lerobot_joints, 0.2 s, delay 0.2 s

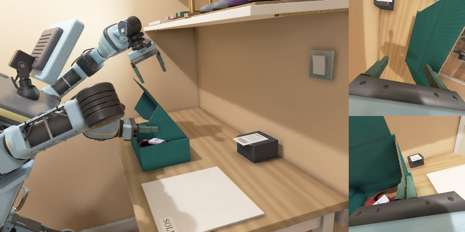R joints 148 22 -118 130 -157 96 122, 555 -83 161, 98 -3 -20, -3 -100 -3, 2. L joints 154 13 -83 63 -85 104 -38, 607 85 339, 34 0 -94, -94 -1 -34, 94. Torso joints 310. Base. Camera 374 -1034 504, 25 92 -30, 95 -29 -9
{"right_j1.pos": 147.8, "right_j2.pos": 21.9, "right_j3.pos": -117.8, "right_j4.pos": 130.5, "right_j5.pos": -156.9, "right_j6.pos": 95.7, "right_j7.pos": 121.7, "right_grip.pos": 2, "left_j1.pos": 153.7, "left_j2.pos": 12.9, "left_j3.pos": -82.5, "left_j4.pos": 62.9, "left_j5.pos": -85.3, "left_j6.pos": 103.6, "left_j7.pos": -38.1, "left_grip.pos": 86, "t1.pos": 310.5, "forward.pos": 0.0, "left.pos": 0.0, "turn_left.pos": 0.0}

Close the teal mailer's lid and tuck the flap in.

{"right_j1.pos": 147.8, "right_j2.pos": 21.9, "right_j3.pos": -117.6, "right_j4.pos": 130.4, "right_j5.pos": -156.3, "right_j6.pos": 95.6, "right_j7.pos": 121.7, "right_grip.pos": 0, "left_j1.pos": 153.1, "left_j2.pos": 16.3, "left_j3.pos": -83.5, "left_j4.pos": 70.8, "left_j5.pos": -80.6, "left_j6.pos": 104.3, "left_j7.pos": -32.8, "left_grip.pos": 86, "t1.pos": 310.1, "forward.pos": -0.1, "left.pos": -0.2, "turn_left.pos": 0.0}
